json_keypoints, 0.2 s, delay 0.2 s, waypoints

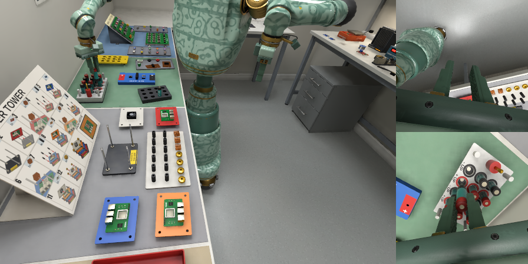R 502 -322 992, -1 0 -100, 100 -5 -1, 17. L 292 391 1125, 0 -1 -100, 98 19 0, 28. Base. Camera 1085 573 1488, -67 -35 -65, -53 84 9
{"right": {"points": [502.8, -322.0, 1112.1, 483.7, -321.1, 992.3, 520.4, -322.9, 992.0]}, "left": {"points": [292.1, 392.1, 1244.8, 315.5, 395.9, 1124.7, 268.6, 386.7, 1124.8]}, "base": [0.0, 0.0, 0.000]}

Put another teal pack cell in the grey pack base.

{"right": {"points": [502.4, -322.0, 1054.4, 487.3, -321.7, 934.5, 516.1, -322.8, 934.3]}, "left": {"points": [292.9, 393.3, 1244.4, 316.1, 396.0, 1124.3, 269.2, 386.8, 1124.5]}, "base": [0.1, 0.0, 0.000]}
